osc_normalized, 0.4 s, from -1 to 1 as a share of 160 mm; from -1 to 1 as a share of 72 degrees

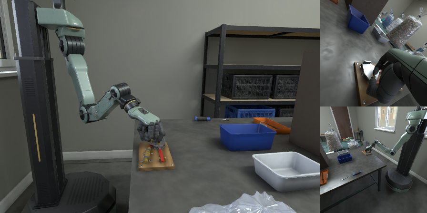R 459 -506 30, 10 -12 -99, 71 -69 15, 5, tips 23 38 128, 24 72 130, 9 54 76, -14 52 68. Base. Camera 316 -1266 361, 22 95 -22, 97 -22 1

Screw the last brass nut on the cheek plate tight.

[0.010, 0.000, -0.002, -0.042, 0.051, 0.439, 0.92, 0.000, 0.000, 0.000, 0.000, 0.000, 0.000, 0.000, 0.000, 0.000, 0.000, 0.000, 0.000, 0.000, 0.000, 0.000]
